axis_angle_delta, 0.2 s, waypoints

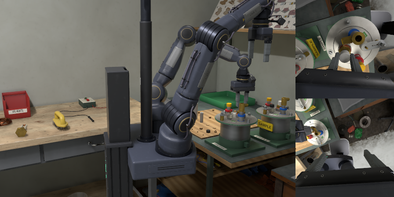R 413 -162 495, 0 0 -100, 0 -100 0, 110. L 486 84 224, 0 0 -100, -100 7 0, 30. Base. Camera -293 -1360 655, 19 95 -25, 98 -20 -1

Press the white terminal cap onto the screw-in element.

right position: 0.0 0.0 0.0; rotation: -0.12 -0.99 0.03 0.1
left position: 0.0 0.0 -0.5; gripper: 0.0
base: 0.0 0.0 0.0
